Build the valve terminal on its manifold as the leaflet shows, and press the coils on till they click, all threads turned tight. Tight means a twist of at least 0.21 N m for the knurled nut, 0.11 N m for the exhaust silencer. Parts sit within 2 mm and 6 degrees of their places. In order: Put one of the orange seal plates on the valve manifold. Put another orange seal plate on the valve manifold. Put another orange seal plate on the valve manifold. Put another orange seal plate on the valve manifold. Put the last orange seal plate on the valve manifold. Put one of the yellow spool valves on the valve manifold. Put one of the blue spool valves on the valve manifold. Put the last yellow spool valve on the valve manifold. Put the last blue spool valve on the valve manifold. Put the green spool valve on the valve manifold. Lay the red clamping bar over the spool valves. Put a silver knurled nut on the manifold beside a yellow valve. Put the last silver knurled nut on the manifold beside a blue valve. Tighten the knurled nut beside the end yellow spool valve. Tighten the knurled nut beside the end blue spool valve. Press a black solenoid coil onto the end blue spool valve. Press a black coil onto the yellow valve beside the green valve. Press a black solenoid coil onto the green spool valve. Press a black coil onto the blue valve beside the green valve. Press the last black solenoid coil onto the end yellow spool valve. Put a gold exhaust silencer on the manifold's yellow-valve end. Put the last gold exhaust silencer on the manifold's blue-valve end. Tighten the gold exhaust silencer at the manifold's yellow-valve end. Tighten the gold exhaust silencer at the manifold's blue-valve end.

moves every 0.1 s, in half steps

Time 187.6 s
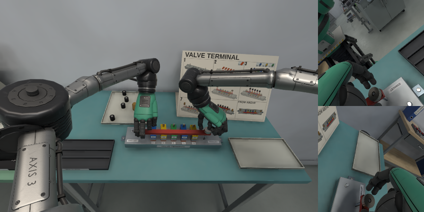C543 R553607343500600500595500468036t515521624i523573625m506572625r490540565l479538558e595534307 L491607342500600500502500600036t515479624i524427626m506428625r490460565l479461559e454546298

Rl500500501
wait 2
R500480500500498500500l500501501e499482496 L498480500500496500500
R504460499500492500500 L494460497500488500500
R517448495500468500500 L481448495500462500500e471474479
R532448491500440500500 L467448490500434500500
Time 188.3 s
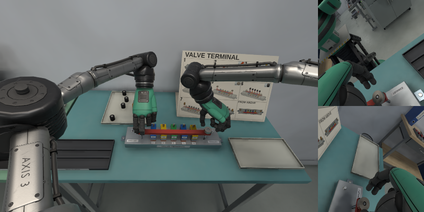C543 R554602343500600500596500472036t515521624i523573625m506572625r490540566l479539560e598529305 L490602342500600500495500600036t515479624i524427626m506428625r490460566l479461559e451543296

R542448489502424500500 L457448489500416502500
R549450488502420500500 L454448486500412502500
R551448488500418500500e593450457 L453448488500412500500e431488429
R551448488500418500500e598458450 L451450488500412500500e432488424
R551450488500418500500e607472443 L452450486500412500500e435494418
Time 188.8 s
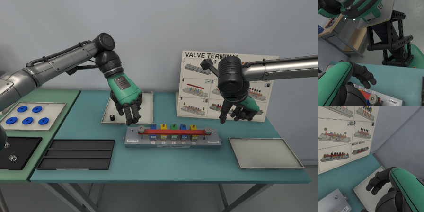C543 R567588340499600500588500547036t515521624i523573625m506572625r490540566l479539560e620516296 L477587339500600500423500564036t515479624i524427626m506428625r490460566l479461559e433540281

R553450489500418500500e612488436 L452450486500412500500e440500413
R553452487500418500500e618506427 L452452486500412500500e446506412
R553452487500418500500e619524419 L450452485500412502500e452512411
R553452489502418500500e614540414 L449452487500412502500e462516412
R555452489502418500500e604554410 L449452487500412500500
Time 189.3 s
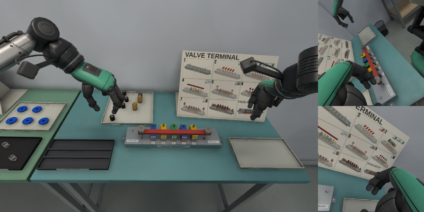C543 R580575337499600500534500594036t515521624i523573625m506572625r490540566l479539560e650518276 L464575335500600500401500490036t515479624i524427626m506428625r490460566l479461559e420542258

R555454487500416500500 L450454485500412500500
R555456487500418500500 L448456485500414500500
R553458489500424500500 L449458487500418502500
R548464492502430500500 L455462490500424502500
R539476495502444500500 L463472492500438500500
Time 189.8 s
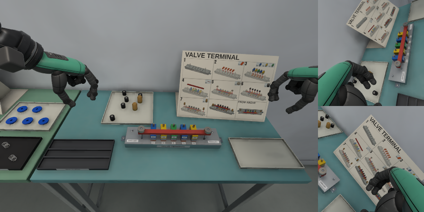C543 R594564334500600500465499594036t515521624i523573625m506572625r490540566l479539560e667535258 L451564331500600500434500425036t515479624i524427626m506428625r490460566l479461559e416548241

R529486495500460500500 L473484493500456500500
R515494496500478500500 L484494497500476500500
R504498499500492500500 L494498499
R500500500
hold
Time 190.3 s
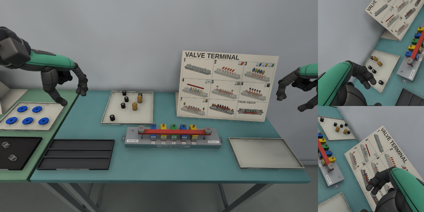C543 R598562333499600501448499586036t515521624i523573625m506572625r490540566l479539560e669538255 L448562331501600500452501413036t515479624i524427626m506428625r490460566l479461559e415550238

R500500500 L500502500
R500510500498500500500e501514506 L500510500498500502500e499508504
R500526502e502542514 L502526502e499522506
R501544504e503566519 L501542504498500500500e499538506
R501554504498500500500e503572517 L501552504e500546500
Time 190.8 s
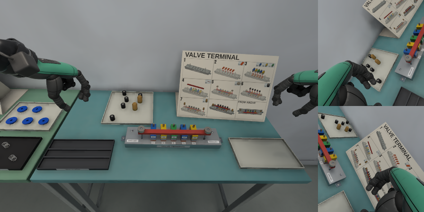C543 R598567334500600500448500585036t515521624i523573625m506572625r490540566l479539560e669546257 L448567331500600499452499412036t515479624i524427626m506428625r490460566l479461559e415554239

R502548502e502564514 L500550502e500544500
R500534500e502552513 L500536500e500538502
R500528498e500544510 L500530498e501536504
R500532498e500544510 L500530498e501536504
R500532500e502544513 L500530500e501534504
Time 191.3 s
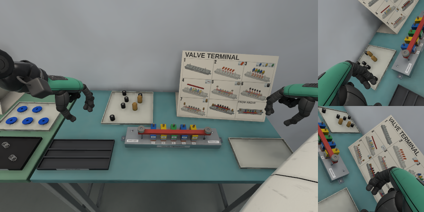C543 R598579334499600499448500585036t515521624i523573625m506572625r490540566l479539560e669560260 L448578331500600499452499413036t515479624i524427626m506428625r490460566l479461559e415565239

R500528502e502542513 L500528502498500500500e501532504
R500528500e502542513 L500528500e501530504
R500530498e502542511 L500530498e502530500
R500530498e502544511 L500532498e501528496
R500526498e500540512 L500528500e503522494
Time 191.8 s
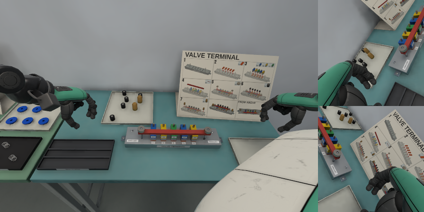C543 R598586334499600499448500585036t515521624i523573625m506572625r490540566l479539560e670571262 L448586331500600498452499412036t515479624i524427626m506428625r490460566l479461559e415573239

R500526498500500498500e500542512 L500526500e504516490
R500524498e500546514 L500524498502500498500e504518490
R500518498e499550520 L501516496e503524494
R501504496502500500500e499538518 L499502496e503514496
hold
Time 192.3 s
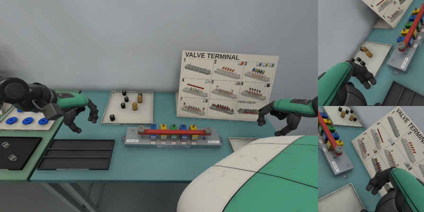C543 R598590334500600501448499586036t515521624i523573625m506572625r490540566l479539560e670582266 L448590331500600500452500412036t515479624i524427626m506428625r490460566l479461559e416577238

hold
hold
hold
L505512531500512500500t500498500i499502499m500502500
L509522564500522500500t500496499i499504499
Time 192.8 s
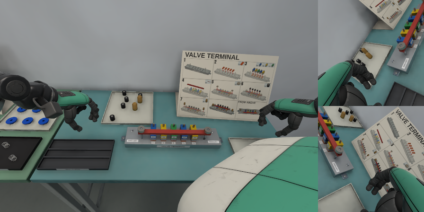C543 R598590333500600501448499586036t515521624i523573625m506572625r490540566l479539560e670583266 L448591334501600500447500415034t515478624i524429625m506429625r490460566l479461559e416578240

L513534591500530500500t500499500i500502500
L515540604500534500500t500496500i500502500m500502500
L514544606502538500500t500491498i500504499m500505498r500499498l500499498
L515546602502538502500t500500501i500499500m500499500r500500501l500500501
L515544594502534502500l500500501
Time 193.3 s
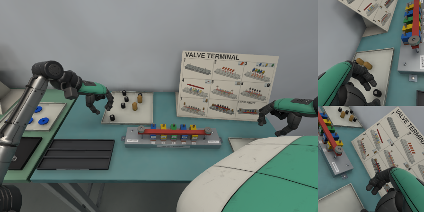C543 R598590333500600501448499586036t515521624i523573625m506572625r490540566l479539560e670583266 L452602360500600499423500436026t515473624i524432625m506432624r491460565l479461559e420589271

L513542581502530500500i500497501m500497501e542516586
L508538560502522500500
L505530539502516500500
L503518519502510502500
hold
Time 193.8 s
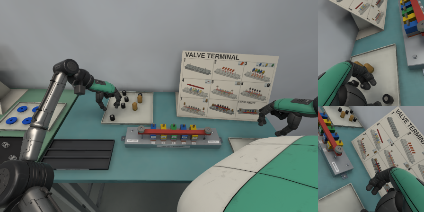C543 R598590333500600501448499586036t515521624i523573625m506572625r490540566l479539560e670582266 L454610372500600499414499449031t515476625i524430626m506430625r491460566l479461560e428592286

hold
hold
L500500500
L500504500
L501526494502498498500
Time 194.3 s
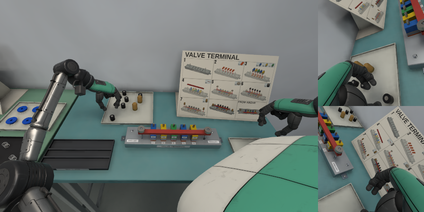C543 R598590333500600501448499586036t515521624i523573625m506572625r490540566l479539560e670582266 L454610372499600500414499449031t515476625i524430626m506430625r491460566l479461560e428592286

L500546490
L500556490
L501552496
L502540498
R500500500 L500526500
